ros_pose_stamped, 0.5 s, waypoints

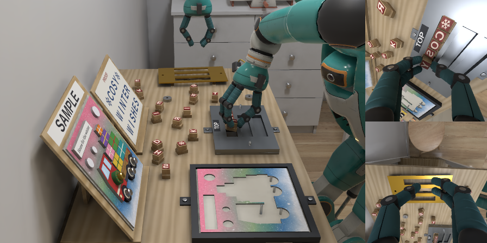R 450 -352 953, 1 0 -100, -99 10 -1, 21, tips 0 -20 146, 12 18 147, -12 19 147. L 456 91 897, 35 11 -93, -92 -17 -36, 15, tips 0 17 146, 12 -16 147, -12 -15 147. Base. Camera 759 965 1408, -17 -86 -49, -98 20 -1
right_pose: {position: {x: 0.4500, y: -0.3518, z: 0.9534}, orientation: {x: -0.671, y: 0.742, z: -0.002, w: 0.003}}
right_gripper: {position: 0.0211}
right_thumb: {thumb_x: 0.0000, thumb_y: -0.0197, thumb_z: 0.1457}
right_index: {index_x: 0.0115, index_y: 0.0185, index_z: 0.1471}
right_middle: {middle_x: -0.0115, middle_y: 0.0185, middle_z: 0.1466}
left_pose: {position: {x: 0.4563, y: 0.0908, z: 0.8969}, orientation: {x: -0.758, y: 0.625, z: -0.103, w: 0.155}}
left_gripper: {position: 0.0152}
left_thumb: {thumb_x: 0.0000, thumb_y: 0.0167, thumb_z: 0.1455}
left_index: {index_x: 0.0115, index_y: -0.0158, index_z: 0.1467}
left_middle: {middle_x: -0.0115, middle_y: -0.0155, middle_z: 0.1465}
base: {forward: 0.0000, left: 0.0000, turn_left: 0.000}

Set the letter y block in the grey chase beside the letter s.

right_pose: {position: {x: 0.4502, y: -0.3516, z: 0.9537}, orientation: {x: -0.671, y: 0.741, z: -0.002, w: 0.003}}
right_gripper: {position: 0.0215}
right_thumb: {thumb_x: 0.0000, thumb_y: -0.0195, thumb_z: 0.1456}
right_index: {index_x: 0.0115, index_y: 0.0184, index_z: 0.1472}
right_middle: {middle_x: -0.0115, middle_y: 0.0187, middle_z: 0.1466}
left_pose: {position: {x: 0.4568, y: 0.0901, z: 0.8920}, orientation: {x: -0.761, y: 0.632, z: -0.055, w: 0.134}}
left_gripper: {position: 0.0121}
left_thumb: {thumb_x: 0.0000, thumb_y: 0.0155, thumb_z: 0.1449}
left_index: {index_x: 0.0115, index_y: -0.0118, index_z: 0.1457}
left_middle: {middle_x: -0.0115, middle_y: -0.0151, middle_z: 0.1466}
base: {forward: -0.0003, left: 0.0000, turn_left: 0.000}
